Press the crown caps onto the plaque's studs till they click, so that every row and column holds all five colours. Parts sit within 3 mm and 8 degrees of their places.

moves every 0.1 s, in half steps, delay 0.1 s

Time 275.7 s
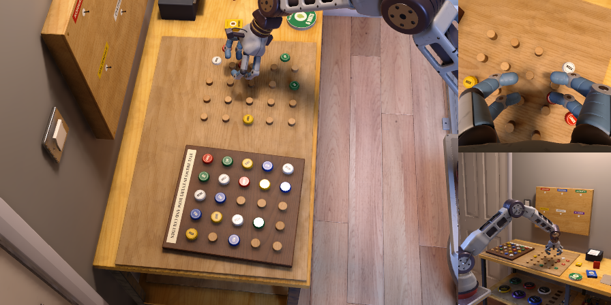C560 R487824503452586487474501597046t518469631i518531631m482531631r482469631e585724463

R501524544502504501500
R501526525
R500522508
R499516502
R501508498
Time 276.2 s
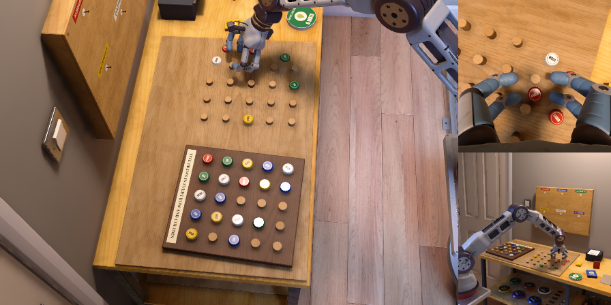C560 R487830512451586488476500597046t518469631i518531631m482531631r482469631e584730469

hold
hold
hold
R500516500t500502500i500496500m500496500r500504500
R500528500t500505500i500493500m500493500r500507500
R500530500t500509500i500490500m500490500r500510500
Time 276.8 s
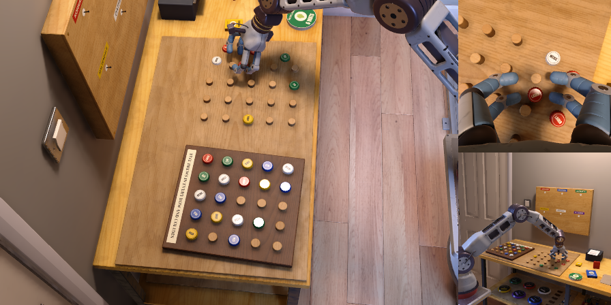C560 R487832512451586488477500597043t518470631i518529631m482530631r482470631e583731469

R500518500500502500500t500511500i500489500m500489500r500512500
R500510500t500510500i500493500m500490500r500505500
Rt500507500i500495500m500495500r500505500
Rt500495499i500499499m500499499r500502499
Rt500495498i500495497m500494497r500507497
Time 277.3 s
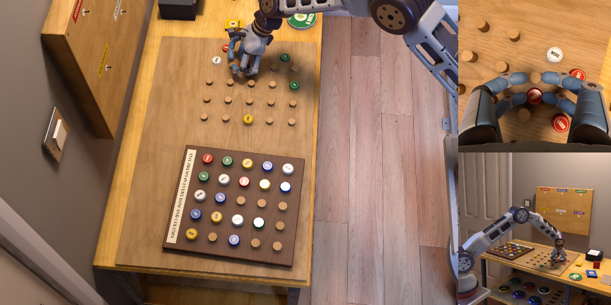C560 R487835512451587489477500597018t518483631i518518631m482519631r482480631e582733470

R501500498t500499497i500490494m500488494r500513494
R500494500t500506496i500487493m500484492r500517492
R500480500i500490495
R501468498i500495499
R502460488500498500500t500501500
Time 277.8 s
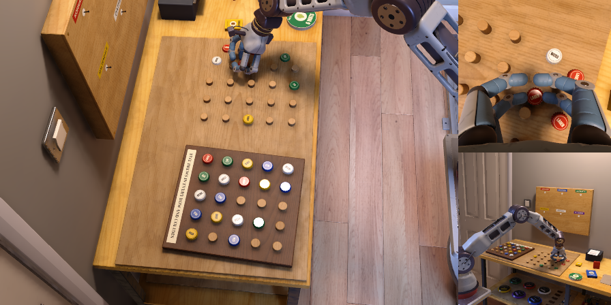C560 R487833512451586489477500597005t518484626i518505624m482520630r482480631e583732470

R501464477i500500501
R501474482500498500500
hold
hold
hold
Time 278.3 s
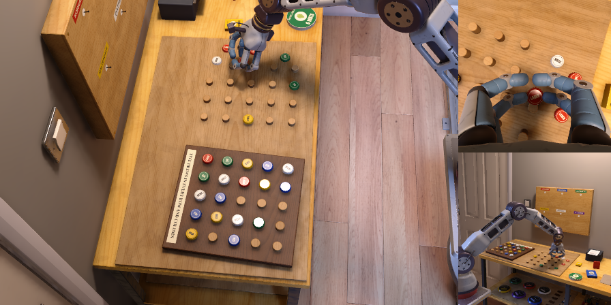C560 R488827509451587488476500597004t518484627i518505624m482520631r482480631e585727467

R501490482500496500500
R504482459500494500500
R505478435500492500500
R507486416500490500500
R509488402500488500500
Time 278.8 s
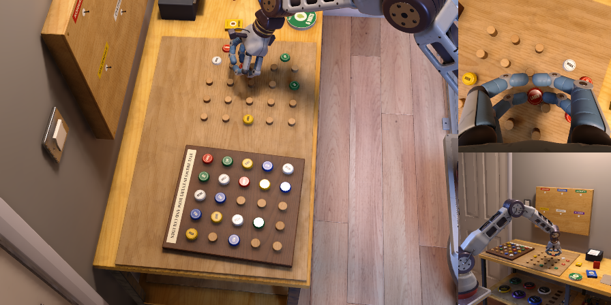C560 R488823499452586486472500596004t518484627i518505624m482520631r482480631e586723463

R511492395498488499500
R510496392498488499500
R510498392500488500500
R510500392501490498500
R510500390501490498500
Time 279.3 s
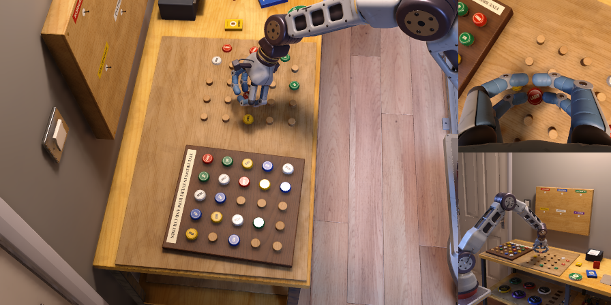C560 R491822471453586481462500592004t518484627i518505624m482520631r482480631e588714450

R510500390500488500500
R512498393500488500500
R510498392498488499500
R510500392498488499500
R510500392500488500500
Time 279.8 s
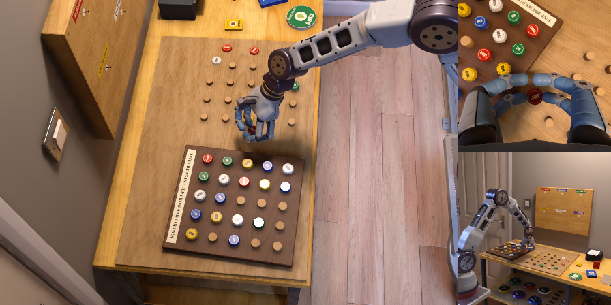C560 R494822442456587477453500588004t518484627i518505624m482520631r482480631e591708437

R510500392500488500500
R510500392498488499500
R512500393498490499500
R512500391500490500500
R509498394500488500500
